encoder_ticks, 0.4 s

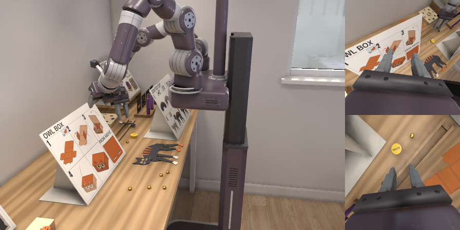R joints 1 47 52 48 17 50 26, 447 -148 901, -26 22 -94, 64 77 0, 36. L joints 53 13 32 111 -116 -55 -149, 371 327 1133, 54 -51 -67, -69 -72 1, 50. Torso joints 848. Base. Camera -105 1376 1478, 17 -93 -33, -98 -18 0
2063,2584,2636,2599,2238,2614,2343,36,2652,2191,2412,3307,727,1419,349,50,848,0,0,2048

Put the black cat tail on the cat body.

2095,2692,2473,2657,2136,2619,2189,36,2652,2180,2428,3297,724,1417,354,50,848,0,0,2048
